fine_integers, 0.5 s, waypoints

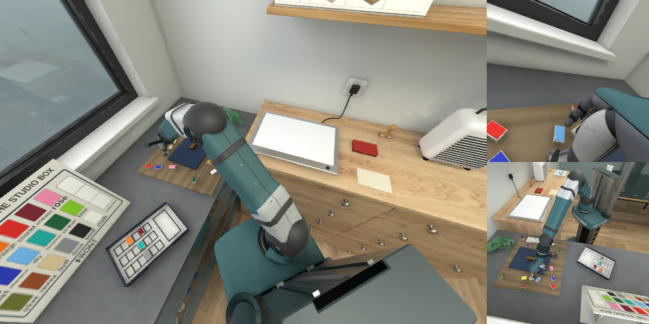R 665 325 60, -4 28 -96, 100 9 -1, 26, tips 15 19 124, 15 75 125, 6 43 74. Base. Camera 8 146 710, 54 -22 -81, -37 -93 0
66521,32514,6024,-19682,-21425,-2709,2551,1518,1876,12409,1493,7530,12522,612,4325,7440,0,0,0

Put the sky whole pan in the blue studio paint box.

67817,31840,5284,-19749,-21440,-2779,2558,1521,1866,12410,1492,7485,12519,602,4338,7376,1,2,-1
